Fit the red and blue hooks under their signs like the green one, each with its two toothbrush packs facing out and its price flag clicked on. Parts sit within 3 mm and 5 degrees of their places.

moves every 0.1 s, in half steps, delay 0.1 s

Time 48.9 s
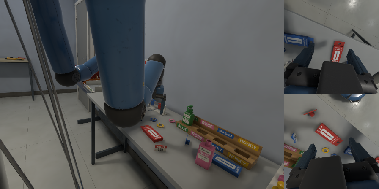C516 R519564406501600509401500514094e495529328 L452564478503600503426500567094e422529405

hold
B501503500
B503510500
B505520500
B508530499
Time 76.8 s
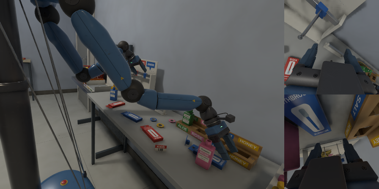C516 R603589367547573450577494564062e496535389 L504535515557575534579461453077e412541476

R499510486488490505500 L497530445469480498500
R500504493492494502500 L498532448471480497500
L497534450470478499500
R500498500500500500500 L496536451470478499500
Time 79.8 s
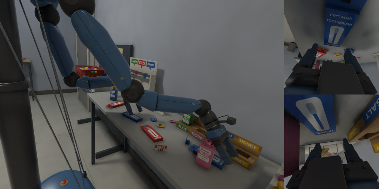C516 R603590365548571448574500568062e496535389 L503590455543582462566500575077e398547467

L504520498
L507532495
L508536493
L506530494
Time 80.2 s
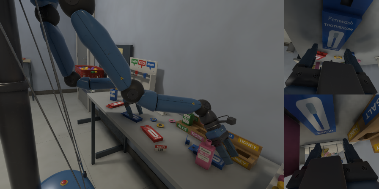C516 R603590365548571448574500568062e496535389 L504596454543582462566500575077e399547467

L505518496
hold
L500500500
L500500500500500500476
hold
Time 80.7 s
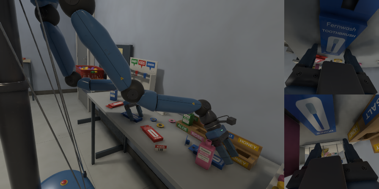C516 R603590365548571448574500568062e496535389 L505599454543582462566500575077e400547466

hold
hold
hold
hold
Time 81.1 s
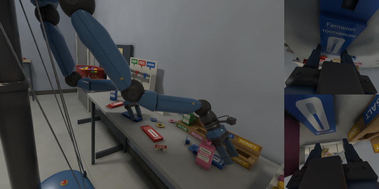C516 R603590365548571448574500568062e496535389 L505599454543582462566500575055e400547466

hold
L499498502500500500497
hold
L498500499
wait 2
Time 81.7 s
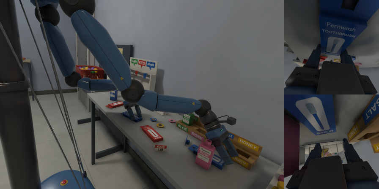C516 R603590365548571448574500568062e496535389 L505599454543582462566500575055e400547466

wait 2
L500490500
L499480502503502499500
L498472508508504498500
L496468516514508496500
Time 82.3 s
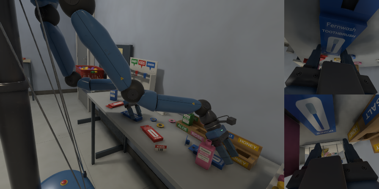C516 R603590365548571448574500568062e496535389 L505596454543582463567498574055e400547466

L491472525522512494500
L488480532527516493500
L487484534530518492500
L488484537530520492500
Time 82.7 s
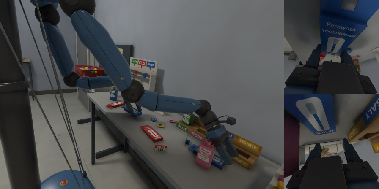C516 R603590365548571448574500568062e496535389 L503590460544586473574483565055e397548466

L488484537532520493500
L486486536531520495500
L485488538531520495500
L484488539531520495500
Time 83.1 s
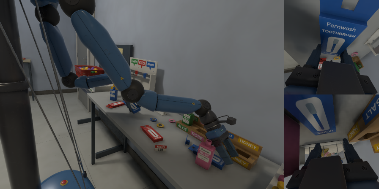C516 R603590365548571448574500568062e496535389 L500587468546588487581465547055e394549466

L484488539530520496500
L484488539530520496500
L483488541530522496500
L482488543530522496500
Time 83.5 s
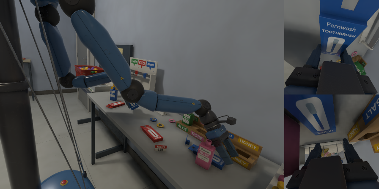C516 R603590365548571448574500568062e496535389 L496584477548588500585453524055e390550466

L482488543530520496500
L485488542530520496500
L484490544529522498500
L484490544531522499500
